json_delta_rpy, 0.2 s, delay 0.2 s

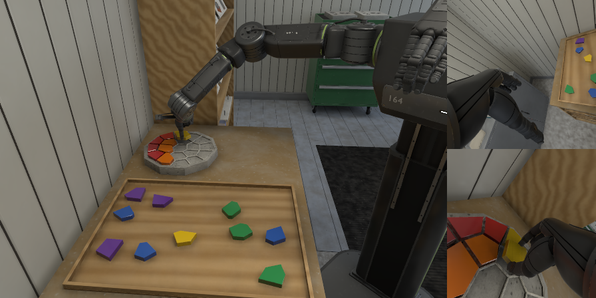R 396 -663 65, -9 -12 -99, -54 -83 15, 21, tips 14 16 105, 13 61 105, 6 37 53, -8 36 47, -18 35 43. L 409 43 440, 0 0 -100, -100 0 0, 81, tips 13 10 103, 18 -89 104, 3 -90 105, -11 -90 102, -24 -88 86. Base. Camera 925 204 586, -55 -66 -51, -76 65 -1

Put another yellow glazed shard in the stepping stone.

{"right": {"position": {"x": 0.3, "y": 2.1, "z": -6.4}, "rotation": {"roll": -0.1, "pitch": -0.8, "yaw": 1.5}, "grip": 0.07}}
